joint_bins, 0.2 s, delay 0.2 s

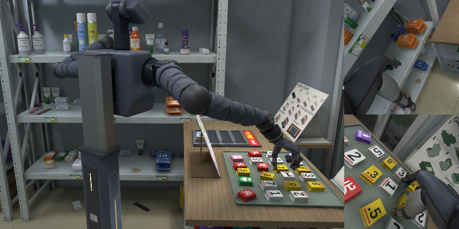R joints 99 131 -118 104 56 -38 38, 212 -687 69, 0 0 -100, 67 -74 0, 56, tips 15 11 124, 24 82 125, 6 82 125, -10 41 66, -22 39 60. L joints 24 80 8 139 81 -94 47, 384 325 329, 0 0 -100, -100 0 0, 96, tips 15 12 123, 21 -106 124, 4 -106 125, -12 -107 122, -28 -104 102. Torso joints 731. Base. Camera -928 -967 571, 79 56 -26, 58 -81 0

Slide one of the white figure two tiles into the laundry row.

125 132 131 112 147 134 110 150 128 128 128 128 128 128 128 128 128 128 128 128 128 128 128 130 129 127 128 129 128 128 255 128 128 128 128 128 128 128 128 128 128 128 128 128 128 128 127 128 128 128
